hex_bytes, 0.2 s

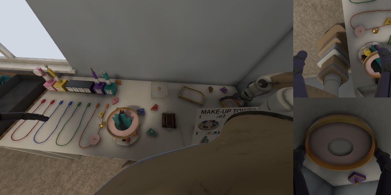R 610 591 411, 15 95 26, -86 0 51, 121, tips 0 -73 146, 0 65 148. L -341 288 70, 0 100 0, 20 0 98, 126, tips 0 75 146, 0 -74 147. Base. Head -29 52. Camera 610, 0 79 62, 100 0 0

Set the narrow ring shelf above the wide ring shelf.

7DE8077A480080080028880079B8018008658187FD807800800800800000800800800800800800800800800800800
